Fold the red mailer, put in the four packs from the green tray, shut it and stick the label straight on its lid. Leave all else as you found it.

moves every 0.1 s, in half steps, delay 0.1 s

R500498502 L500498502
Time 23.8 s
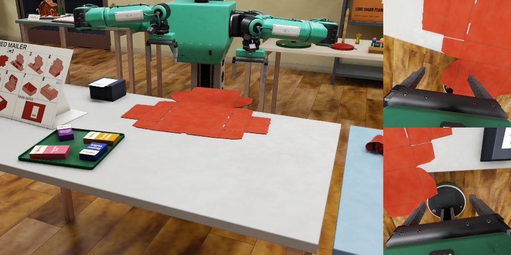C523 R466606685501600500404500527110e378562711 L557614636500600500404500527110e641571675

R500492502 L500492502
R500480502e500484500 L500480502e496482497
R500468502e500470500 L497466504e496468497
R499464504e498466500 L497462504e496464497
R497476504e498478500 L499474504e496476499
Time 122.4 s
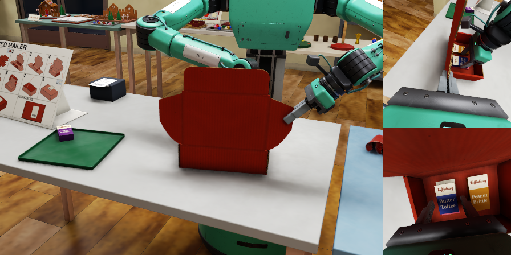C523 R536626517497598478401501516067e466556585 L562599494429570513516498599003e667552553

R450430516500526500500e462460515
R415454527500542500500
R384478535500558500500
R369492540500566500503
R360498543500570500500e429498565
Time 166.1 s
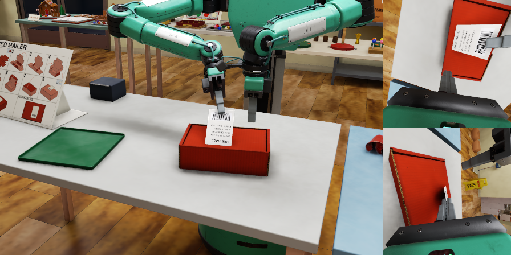C523 R522606522512565425488426434000e437551609 L540602500499600500517500599000e619532549

R506520520500502500500 L488510510
R504522519 L476520517
R505524517 L465530523
R503524513 L457538528
R504524511e502506498 L455538530e450524512
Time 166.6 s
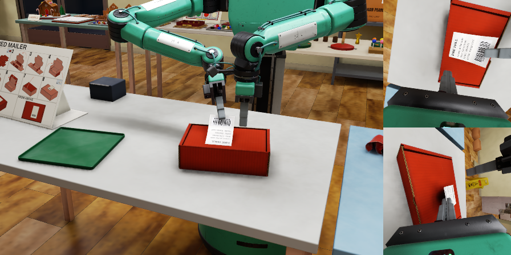C523 R522613526511565425488426434000e438555611 L533609504500600500517500599000e613536550

R504526509e505508497 L453538529e449524518
R505524507e504514499 L455538530e447528520
R503522507 L457538528
R501514504 L462536525
L478534516
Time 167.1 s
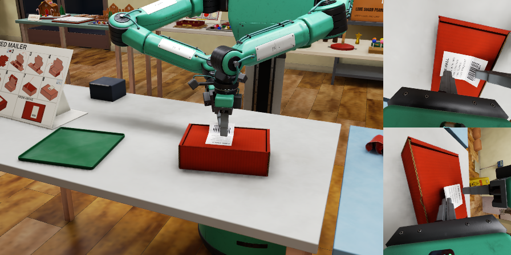C523 R523619527511565424488425434000e438558611 L522618510500600501517500599000e603541554

R504500503 L494530507
L504524503
L504516501
hold
hold
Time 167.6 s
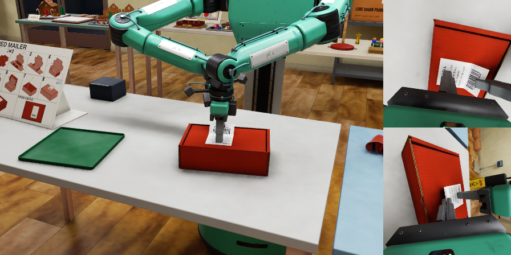C523 R523619527511564424488425435000e438558611 L520623512499600500517500599000e599545556

R502500502502498500513
hold
hold
R502496500
hold
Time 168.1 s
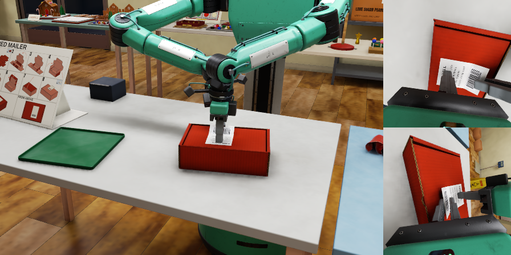C523 R523619528511565425488426434013e438558611 L520623512500600500517500599000e599546556

hold
R502498500
R501494506
R500488512
R498478522
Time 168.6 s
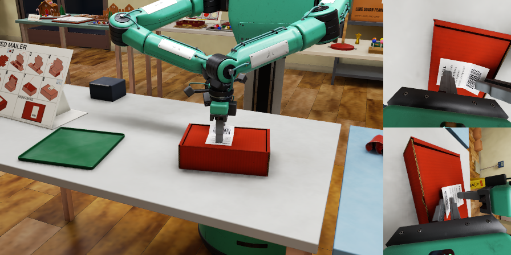C523 R523619529511565425488426434013e438558611 L520623512500600500517500599000e599546556

R494470531500502500509 L504512503
R477462540500504502500 L504500503
R462454545501506504526 L503486505
R441444549502508509500 L507478518
R424436552502510511519 L510474533e525476489
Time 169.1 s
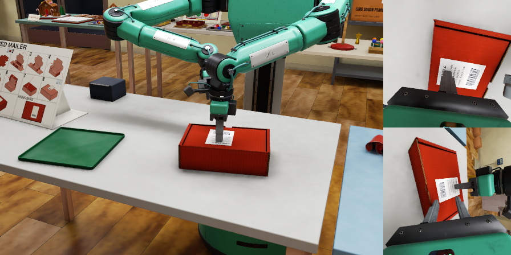C523 R514608539506566425488426434042e430551621 L520622513500600500517500599000e601544555

R415434554502512511500 L513484544500502502500e528482485
R413434554502512511520e456450583 L513498548e525492489
R411438553502512511500e461454590 L510514533e511506496
R414438550502512511509 L503520513
R430450541502510509500 L503524505
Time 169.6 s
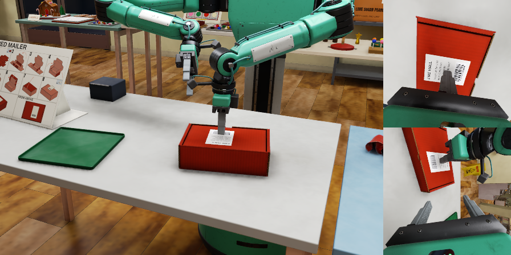C523 R491591553492567426488426434090e419539644 L522622521499600500518500598000e607542553

R451464529501508506500 L502520502
R476480516 L504512501
R495494505500502502500 L504510501
R500500498 L504498501
L504484503
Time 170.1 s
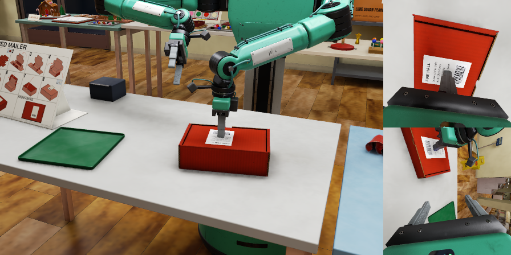C523 R485587557488567427488426434090e418537652 L522623521499600500518500598000e606543553

L505476515
L508474532
L511486545500500500500
L511500547e509488496
L508514532e504502499
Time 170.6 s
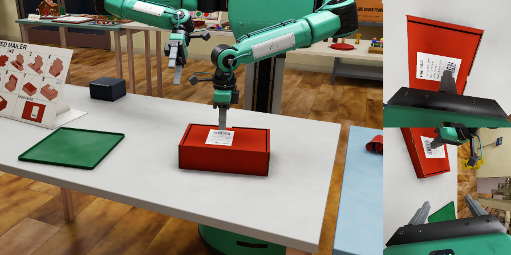C523 R485587557488567427487426434090e418537652 L523620529499600500518500598000e611539551

L503520513e498516502
L501524504e491520504
L502518500
L504510503
hold
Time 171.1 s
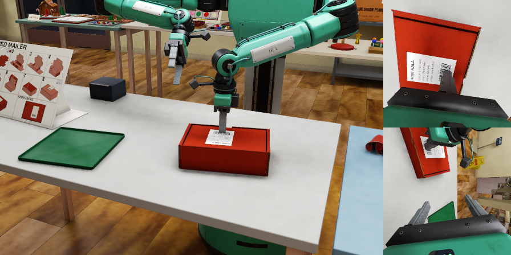C523 R485586557488567427488426434090e418536652 L523624530499600500518500598000e610540551

hold
hold
hold
L504500503
L504488503
L504464503
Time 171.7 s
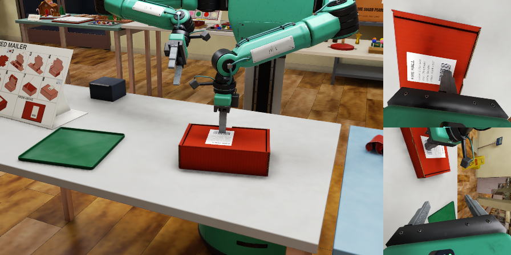C523 R484587557488567427487426434090e418537652 L523623530499600500518500598000e611540551

L506438501500500500510
L519426498500500500509
Re500502498 L534426493500500500531e535454491
L559428484e551450488
L576432479500500500540
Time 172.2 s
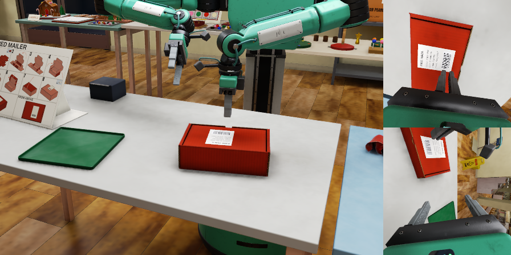C523 R484587557488567427487426434090e418537652 L528608529499600500518500598017e616532550

L586434477500500500527
L590436478502500500531
L591434476e580462500
L587436475500500500514
L571448482
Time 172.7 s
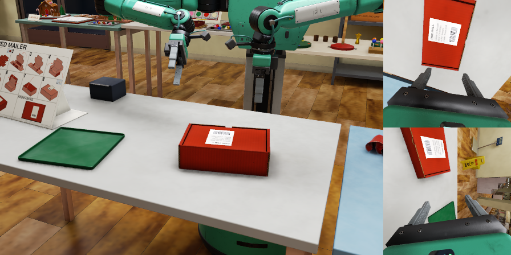C523 R485587557488567427487426434090e418537652 L551591522499600500518500598088e638521548

L550464488
L528482494
hold
hold
hold
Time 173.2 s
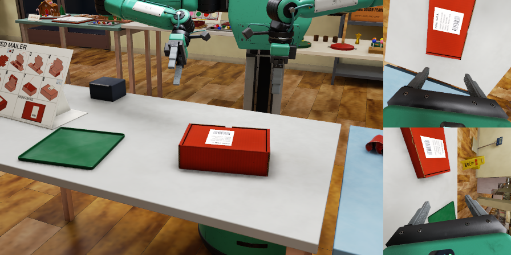C523 R484587557488567427487426434090e417537652 L559585519499600500518500598090e648517549

hold
hold
hold
hold
hold
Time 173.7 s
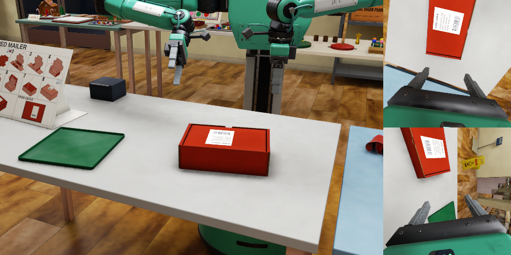C523 R485587557488567427487426434090e418537652 L559585519499600500518500598090e648517549

hold
hold
hold
hold
hold
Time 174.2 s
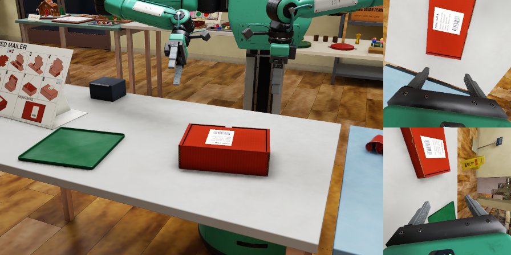C523 R485587557488567427487426434090e418537652 L559585519499600500518500598090e648517549

done
